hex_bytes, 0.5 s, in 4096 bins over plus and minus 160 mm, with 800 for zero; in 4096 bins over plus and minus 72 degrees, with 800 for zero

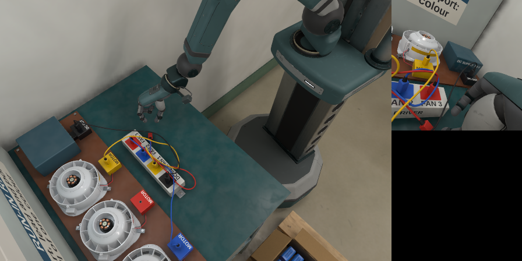R -156 834 564, -11 97 -22, -99 -12 -7, 11, tips 15 28 124, 16 66 125, 6 43 74. Camera 914, -1 85 53, 100 1 0

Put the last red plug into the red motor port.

8F1813A547DD83D7D7E997FD7F680C7F880F80C8078017FF
